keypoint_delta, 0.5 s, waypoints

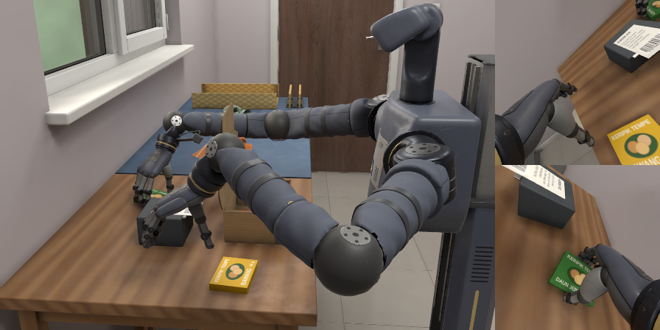R -264 571 1313, 0 100 0, -58 0 -82, 75, tips 16 2 124, 21 92 125, 4 93 125, -13 92 122, -28 90 109. L -140 476 878, 0 100 0, 97 0 -24, 96, tips 15 12 123, 21 -106 124, 4 -106 125, -13 -107 122, -28 -104 103. Base. Camera 1368, 0 34 94, 100 1 0

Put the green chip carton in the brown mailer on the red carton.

R530445545491501487508499512t500511500i500494500m500497500r500498500l500501500 L500500500t500500500i500500501m500500500r500500500l500499500 B500500500
